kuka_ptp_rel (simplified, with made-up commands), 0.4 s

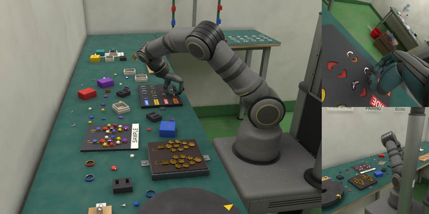R joints 12 39 -47 89 -3 84 123, 262 -339 14, 0 0 -100, -100 0 0, 2, tips 15 27 91, 16 47 92, 6 37 56. Torso joints 395. Base. Camera 471 728 504, -13 -89 -45, -99 14 0

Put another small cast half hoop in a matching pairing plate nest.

PTP_REL {A1 -1.86, A2 -2.24, A3 0.06, A4 3.52, A5 -2.84, A6 -4.02, A7 -3.15}
GRIP(0.0)
